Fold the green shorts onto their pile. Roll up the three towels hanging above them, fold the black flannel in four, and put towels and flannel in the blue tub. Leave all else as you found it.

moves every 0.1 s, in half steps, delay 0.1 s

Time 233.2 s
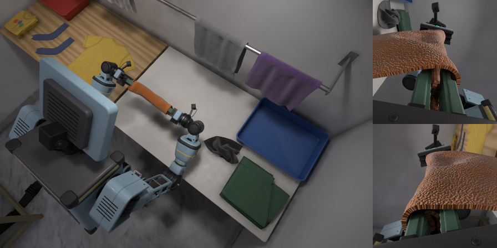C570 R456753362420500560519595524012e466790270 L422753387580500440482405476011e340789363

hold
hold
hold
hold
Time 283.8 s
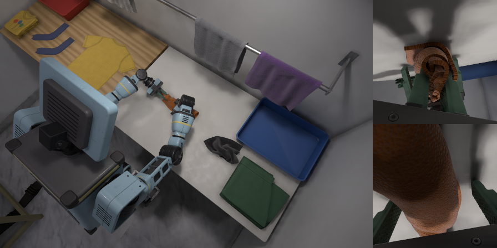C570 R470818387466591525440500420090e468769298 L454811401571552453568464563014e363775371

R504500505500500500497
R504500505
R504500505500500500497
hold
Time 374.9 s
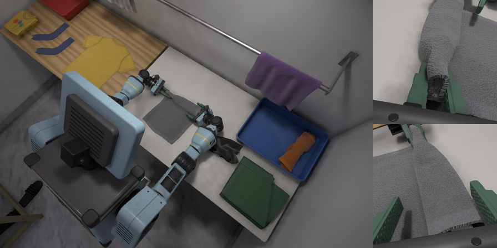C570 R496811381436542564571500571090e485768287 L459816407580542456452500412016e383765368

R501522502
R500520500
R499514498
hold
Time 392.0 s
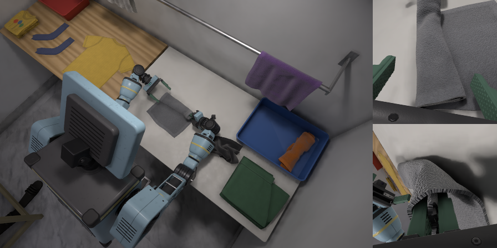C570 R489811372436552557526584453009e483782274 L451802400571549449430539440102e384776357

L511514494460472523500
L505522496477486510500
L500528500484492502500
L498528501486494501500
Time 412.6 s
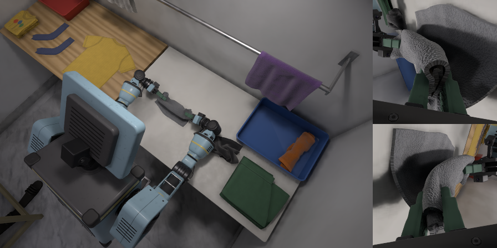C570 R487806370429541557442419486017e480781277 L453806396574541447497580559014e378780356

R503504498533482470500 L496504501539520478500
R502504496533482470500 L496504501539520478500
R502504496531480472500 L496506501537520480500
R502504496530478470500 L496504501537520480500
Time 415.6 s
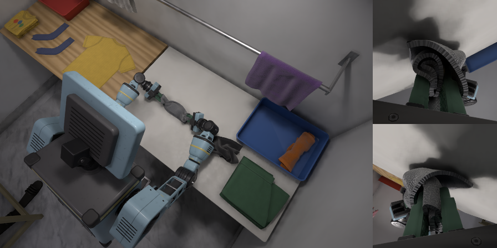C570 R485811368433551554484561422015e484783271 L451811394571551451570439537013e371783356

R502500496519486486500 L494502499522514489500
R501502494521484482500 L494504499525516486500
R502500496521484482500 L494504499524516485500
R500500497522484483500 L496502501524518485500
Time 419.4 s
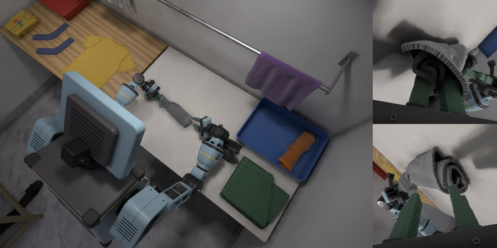C570 R497802357436555553507573432043e493783262 L450812393571551451561421507013e369784356

R481490512472518503500
R482492513475518504509
R482490513475518504500
R483490510474518502509
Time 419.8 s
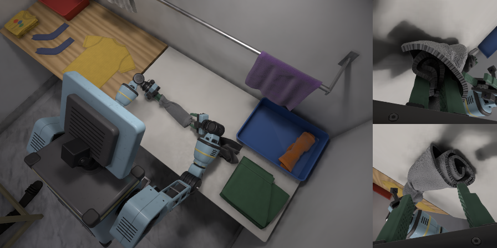C570 R493799360442564549493557418061e490783266 L450811393571551451561421507013e369784356

R483490510474518502500
R480490513474518502508
R474496519475522504500
R466502525477526502507
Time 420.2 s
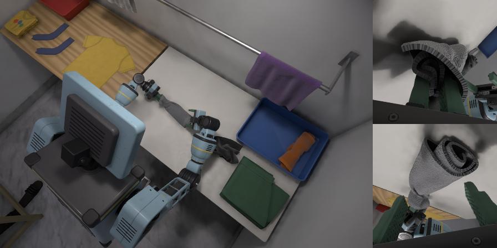C570 R489797362447572544480540410078e489781271 L450812393571551451561421507013e369784356

R462506526476528501500
R463504528477530500508
R463504528477530500500
R462504526476528501508
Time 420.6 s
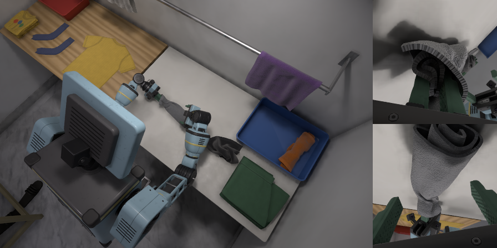C570 R481798368455579542460524412093e483780276 L450812393571551451561421507013e369784356

R463504528476528501500
R462504526477530500507
R462504526477530500500
R462506526478528501500
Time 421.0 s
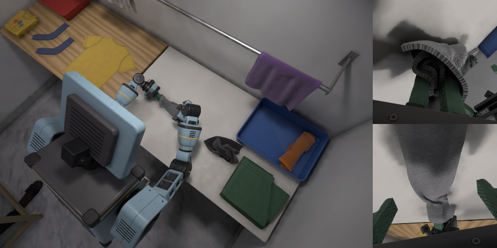C570 R474799373462585537443510418108e478778282 L450812393571551451561421507013e369784356

R467514522484518499500
R474522519490508497500
R478528517493504498500
R479528516495504496500
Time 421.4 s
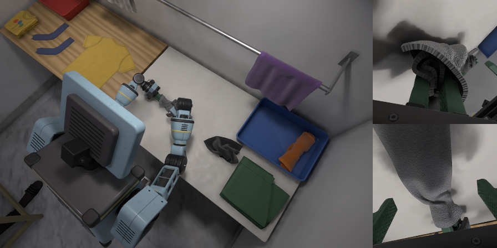C570 R466803379468590530432501427108e472774289 L450812393571551451561421507013e369784356

R487528510
R495526504
R500528500
R500528500
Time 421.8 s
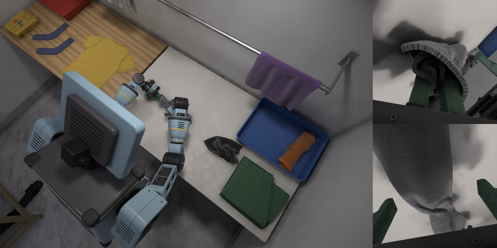C570 R464808381470591529431500428108e471774289 L450812393571551451561421507013e369784356

R500528500
R500530500
R501528502
R500526500
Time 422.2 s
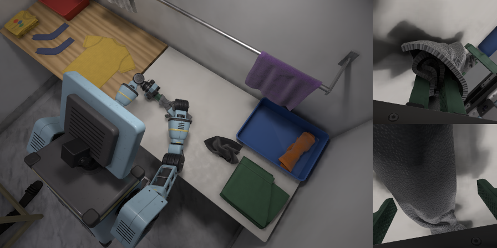C570 R464814381470591529431500428108e470775289 L450812393571551451561421507013e369784356

R500516500
hold
hold
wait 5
R500500500500500500497
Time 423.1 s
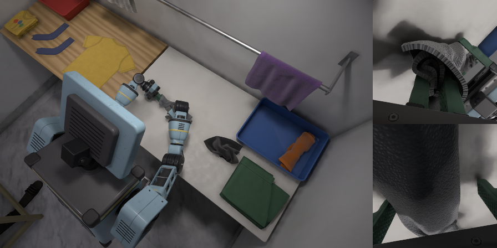C570 R464818381470591530431500428108e470775288 L450812393571551451561421507013e369784356

hold
R501500502500500500497
hold
R500500500500500500497
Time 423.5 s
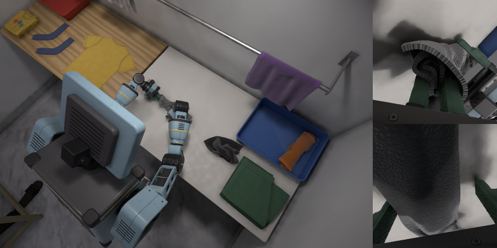C570 R464818381470591529431500428102e470775288 L450812393571551451561421507013e369784356

hold
R500500500500500500496
hold
R500500500500500500497
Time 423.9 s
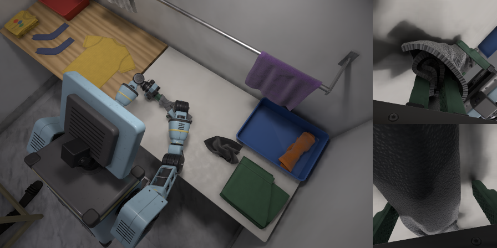C570 R464818381470591530431500428095e470775288 L450812393571551451561421507013e369784356

hold
R501500502500500500497
hold
R498500501500500500497
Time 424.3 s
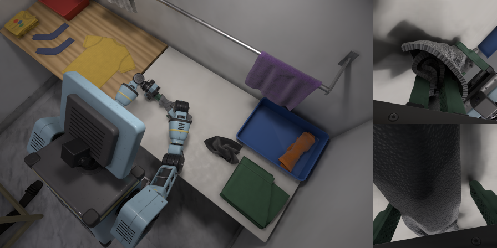C570 R464818381470591530431500428089e470775289 L450812393571551451561421507013e369784356

hold
R500500500500500500496
hold
R501500502500500500497
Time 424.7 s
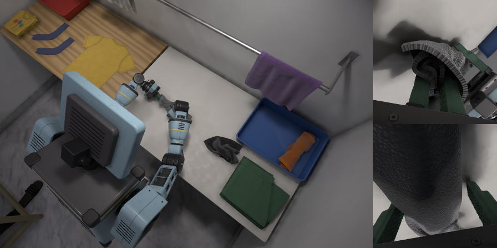C570 R464818381470591530431500428082e470775289 L450812393571551451561421507013e369784356

hold
R500500500500500500497
hold
R500500500498500501497
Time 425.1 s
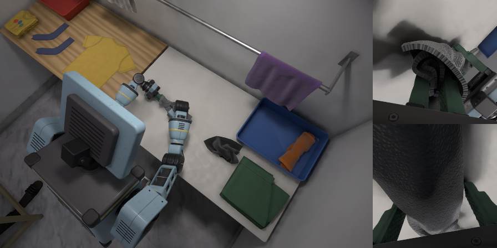C570 R464818381470591530431500428076e470775289 L450812393571551451561421507013e369784356

hold
R500500500500500500497
hold
R500502500500500500497
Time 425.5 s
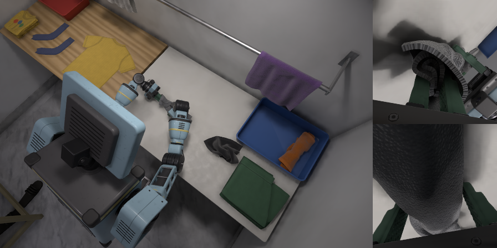C570 R464818381469591529431500428070e470775289 L450812393571551451561421507013e369784356

hold
hold
R500498500500500500497
hold
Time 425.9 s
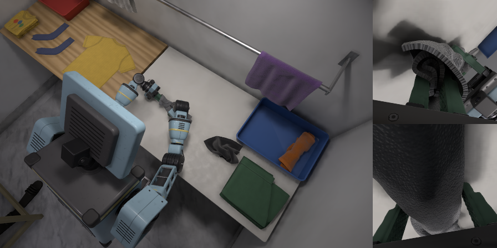C570 R464818381469591529431500428067e470775289 L450812393571551451561421507013e369784356

R500500500500500500497
hold
R501502502500500500497
hold
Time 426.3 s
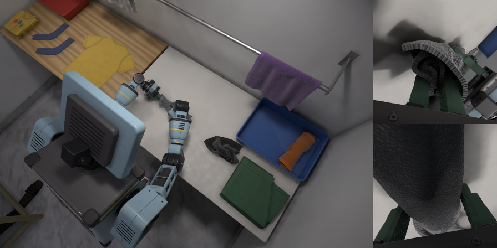C570 R464818381469591529431500428061e470775289 L450812393571551451561421507013e369784356

R500500500500500500497
hold
hold
R500500500500500500497
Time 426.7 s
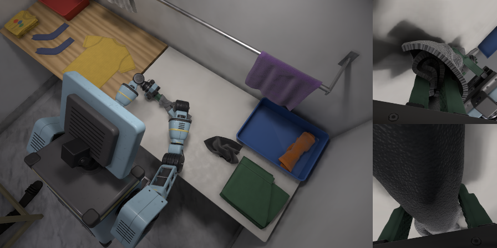C570 R464818381469591529431500428055e470775289 L450812393571551451561421507013e369784356

hold
R501500502500500500497
hold
R500500500500500500497
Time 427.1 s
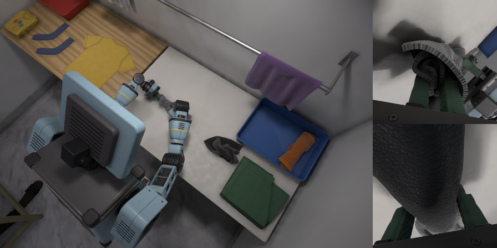C570 R465818381470591529431500428050e470774289 L450812393571551451561421507013e369784356

hold
R500502500500500500497
hold
R500500500500500500497
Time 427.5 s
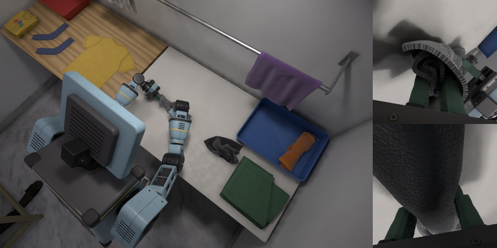C570 R465818381470591529431500428044e470775289 L450812393571551451561421507013e369784356

hold
hold
R500500500500500500497
hold
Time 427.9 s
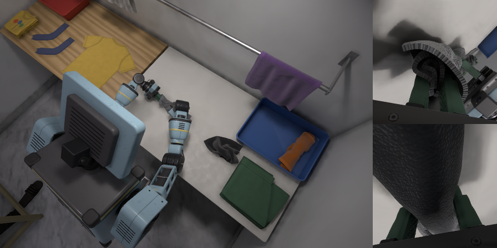C570 R465818381469591530431500428039e470775289 L450812393571551451561421507013e369784356

R501500502500500500497
hold
R500500500500500500497
hold
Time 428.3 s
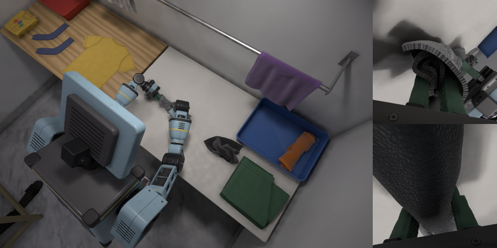C570 R465818381470591530431500428036e470774289 L450812393571551451561421507013e369784356

R500502500499500498497
hold
R500500500500500500497
hold
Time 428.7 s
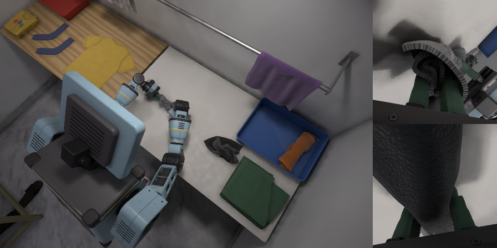C570 R465818381470591529431500428032e470774289 L450812393571551451561421507013e369784356

R500502500
R500502500500500500497
hold
R500500500500500500497
hold
R500502500500500500497
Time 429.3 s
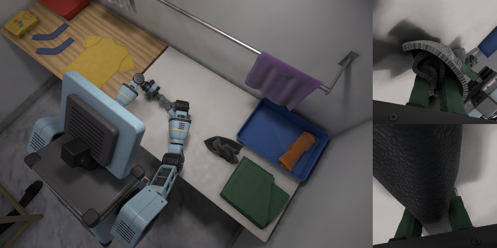C570 R465818381470591530430500428028e470774289 L450812393571551451561421507013e369784356

hold
R500502500500500500497
hold
R500500500499500498497
hold
R500502500500498500497
R500502500500498500497
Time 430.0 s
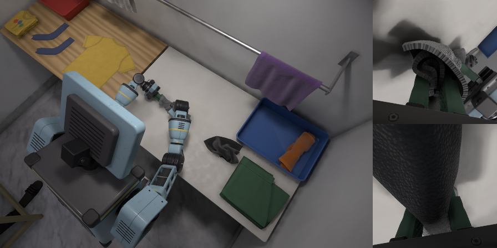C570 R464818381470591529430500428027e470774289 L450812393571551451561421507013e369784356

R502502499500500500497
R500502500
R500502500500500500497 L500500500501500502508
hold
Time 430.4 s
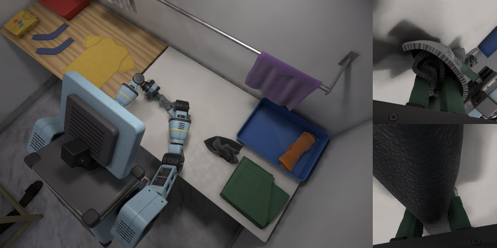C570 R464818381470591530431500428027e470774289 L450811393571551451562421507013e369784356

R500500500500500500497 L498502501500500500510
hold
R500502500500500500497
hold
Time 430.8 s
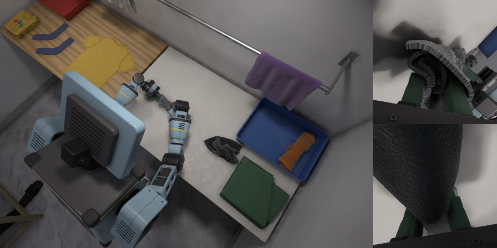C570 R464818381470590530431500428026e470775289 L450812393571551451562422507024e369784356

R500502500500500500497
hold
R500502500499500498497 L500500503
L489494508
L479488516
R500500500498500501497 L476486518
R500500500498500501497 L476484518
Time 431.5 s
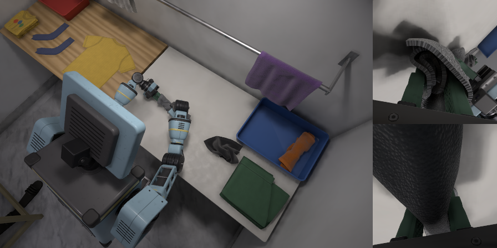C570 R464818381470591530430501428026e470775289 L448810394570551451562422507024e367784356

R500502500500500500497 L476484518
R500502500500500500497 L476484518
R502502499500500500497 L475484516
R500500500500500500497 L475484516
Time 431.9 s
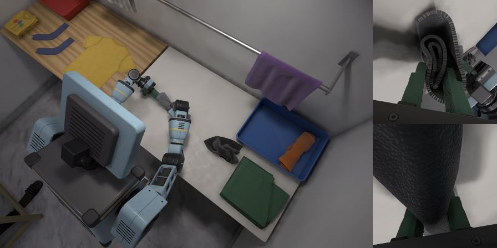C570 R464818381470591529430500428026e470774289 L443807398570551451562422507024e365783359

R500502500500498500497 L476486515
R500502500500498500497 L476486518
R500502500500500500497 L476486518
L478486514
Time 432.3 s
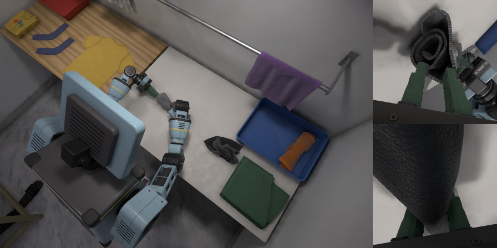C570 R464818381469591529431500428025e470774289 L437804402570551451562422507024e362781361

R500500500500500500497 L486492508
hold
R501502502500500500497
hold
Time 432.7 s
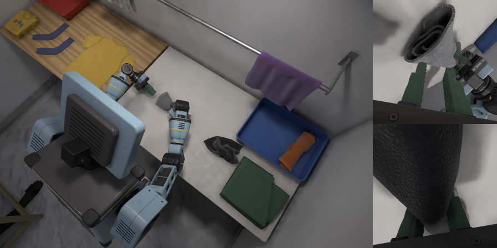C570 R464817381469591529431500428025e470774289 L434802404570551451562422507024e360780362

hold
hold
R500500500 L501500502498498501503
R502492499 L498494504489492506500
R502482499500500500497 L495486504477486510506
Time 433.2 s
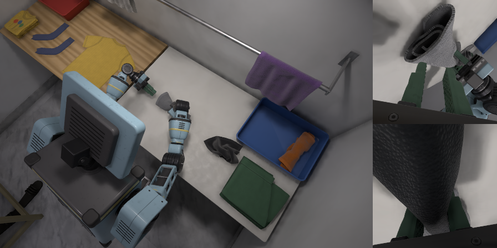C570 R465817381469591529431500428025e470774289 L434802404570551451562422507024e361780362

R502476499500500500497 L494482505472482513500
R502476499500500500497 L492480506471480514500
R503476500500500500497 L493480508471480514500
R503476500500500500497 L493482508472482513505
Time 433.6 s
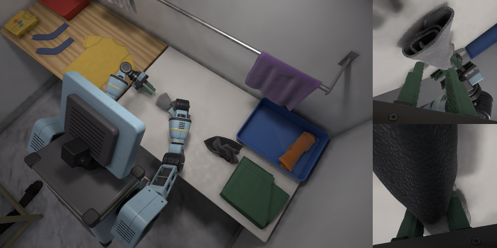C570 R465813381470591529430500428025e471774289 L433798405572549450566431529030e361780363

R503476500 L493484508471482512500e488494507
R502476499500498500497 L492484506470480513500e479494508
R500476500 L492484506471480514500e484496505
R502478499500500500497 L494482505472482513505
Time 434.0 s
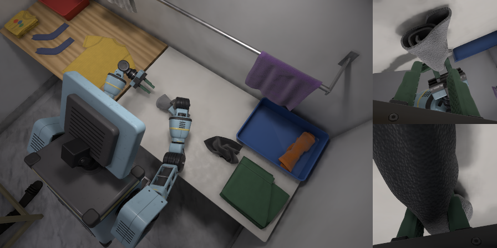C570 R465807381469591529431500428025e472772290 L431794407575545451567449555035e358778364

R502478499 L495482506472482513500
R504476499 L495482506472482513503
R510476500500504500497 L496482505471482512500
R517478500500506500500 L499484506468482511500
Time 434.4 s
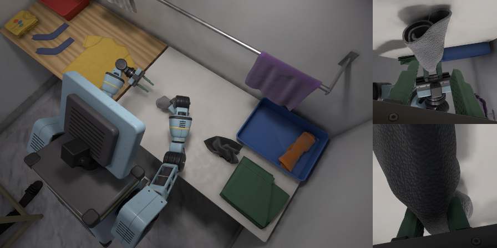C570 R466802381470591530430500428025e473771290 L430790408577542452562469572043e357778365

R520478500500508500500 L502484506467484510500
R520476500500508500497 L502482506469486508505e498494507
R522476499500508500500 L502482506470484510500e494496505
R522478499500510500497 L499482506468484511500
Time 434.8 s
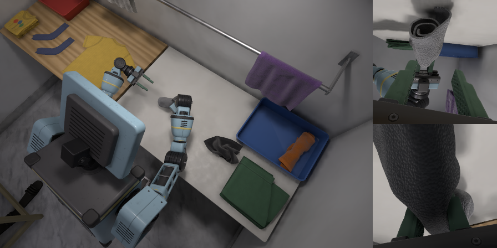C570 R470798381471591531427500432025e474771291 L430787409579537452555490583048e358778365

R522478499500510500500 L499482506468484511500
R522478499499508498497 L502484506468484511505
R520476500499508498497 L502484506470484510500
R520476500500508500497e501494504 L500482507469484508500
